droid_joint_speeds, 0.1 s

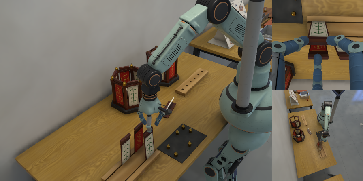R joints -70 40 89 -5 49 10, 193 527 224, 0 0 -100, 45 89 0, 40, tips 0 -28 147, 24 14 147, -25 14 147. Torso joints 321. Base. Camera -390 1222 1069, 55 -59 -59, -75 -66 -4

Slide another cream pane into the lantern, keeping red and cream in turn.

[0.00, 0.00, 0.00, 0.00, 0.00, 0.00, 0.72, 0.000, 0.000, 0.000, 0.000, 0.000, 0.000, 0.000, 0.000, 0.000, 0.000, 0.000, 0.000, 0.00]
